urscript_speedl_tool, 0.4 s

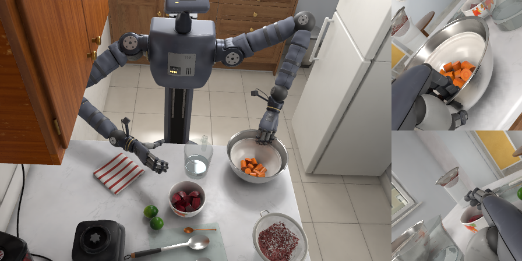R -32 1109 900, 98 14 12, 15 -24 -96, 96, tips 15 -33 110, 21 127 110, 4 127 112, -13 127 108, -29 120 89. L 374 1150 1034, -7 98 -16, 36 18 92, 12, tips 15 -34 124, 21 -60 126, 4 -61 125, -13 -61 122, -27 -57 109. Camera 1235, 6 73 68, 100 -8 0

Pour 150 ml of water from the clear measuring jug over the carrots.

speedl(in_tool([-0.090, -0.024, 0.161, -0.04, -0.01, 0.01]), a=5) # right
rq_move(0) # right
set_thumb([0.000, 0.002, 0.001]) # right
set_index([0.000, -0.008, 0.006]) # right
set_middle([0.000, -0.005, 0.003]) # right
set_ring([0.000, 0.000, 0.000]) # right
set_little([0.000, 0.000, 0.000]) # right
speedl(in_tool([0.000, 0.000, 0.000, 0.00, 0.00, 0.00]), a=5) # left
rq_move(255) # left
set_thumb([0.000, -0.005, -0.003]) # left
set_index([0.002, 0.001, -0.002]) # left
set_middle([0.000, 0.000, 0.000]) # left
set_ring([0.000, 0.000, 0.000]) # left
set_little([0.000, 0.003, 0.000]) # left
